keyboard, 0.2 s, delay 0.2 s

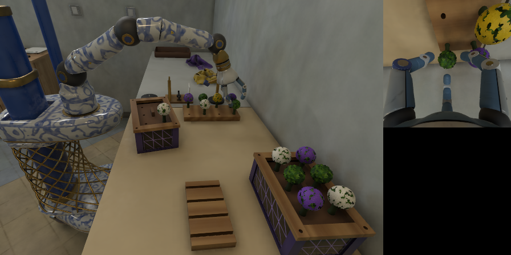R 204 370 832, 40 92 -1, 48 -20 85, 59, tips 0 -37 147, 33 19 147, -33 19 147. Base. Camera 1269, 2 54 84, 100 -4 0

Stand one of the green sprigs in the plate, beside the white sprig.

> d3 f6 x15
